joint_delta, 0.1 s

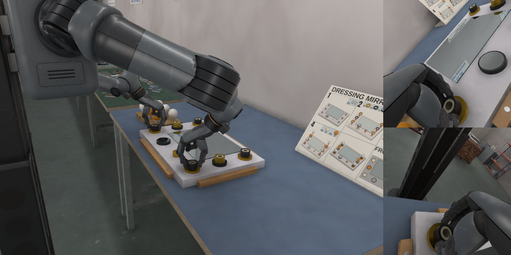R joints 50 54 -72 106 105 -73 -92, 394 -113 59, -2 1 -100, -81 59 2, 29, tips 16 21 124, 25 67 125, 6 67 125, -14 43 57. L joints -23 60 -24 130 21 -40 27, 398 256 61, 2 -2 -100, -93 38 -3, 29, tips 17 -21 123, 25 -67 125, 6 -66 125, -14 -43 57. Torso joints 740. Base. Camera 19 -869 507, 41 84 -36, 90 -44 1

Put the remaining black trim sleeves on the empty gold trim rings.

R500501501501500499501502t500498500i500501500m500502500r500499500 L499501501502501499500502t500500500i500499500m500498500r500500500 B500500500
